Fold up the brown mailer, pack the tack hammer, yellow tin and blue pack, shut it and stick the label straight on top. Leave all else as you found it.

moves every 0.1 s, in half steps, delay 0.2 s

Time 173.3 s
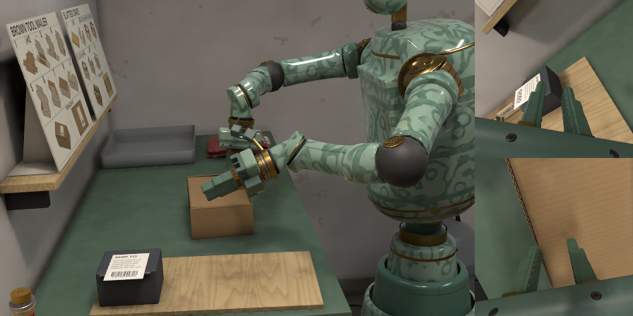C516 R491631664491599490401490493030e521577739 L475618579408535486521578558022e571586530

R465452550482498486500 L493504432469492503500
R478470533487500491500 L493504432469492503500
L491504433468490501500
L491504433468490501500
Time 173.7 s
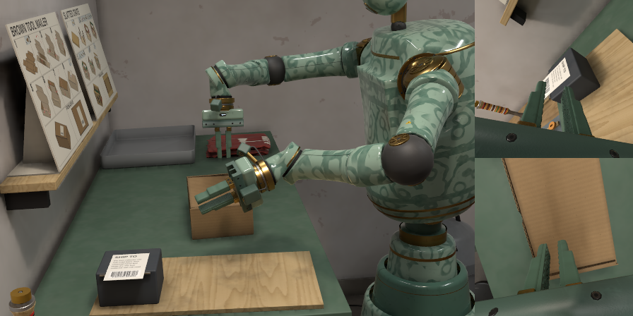C516 R483621675502597476400500492012e523575747 L473618564408529472517591539022e574586529

L491504433469490503500e501492497
L494502433469490503500e502496499
L492500439471492502500e502500499
L496502463481496500500
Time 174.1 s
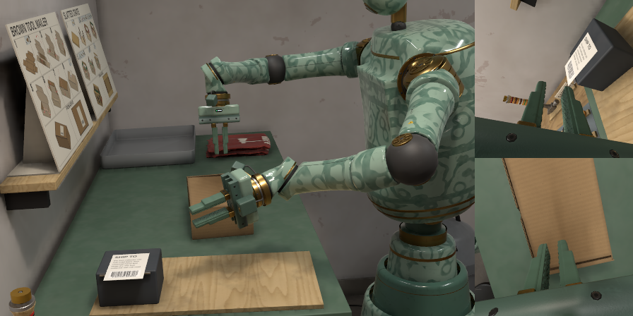C516 R483621676502597476400500493012e524575747 L471619551410521461514597520022e574585528

hold
L502498499
hold
hold
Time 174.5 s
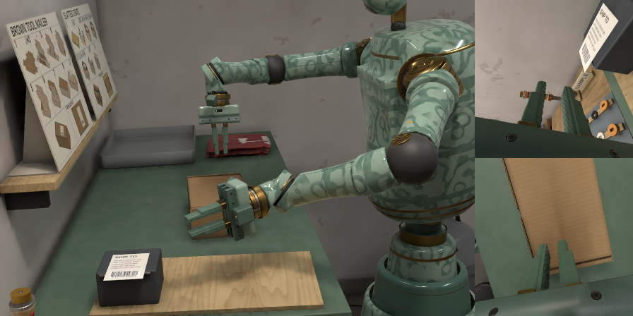C516 R483621676502597476400500493012e523575747 L470620542411514456513599506022e574585528

hold
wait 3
L478528490
L452556480
R500502500 L442568475
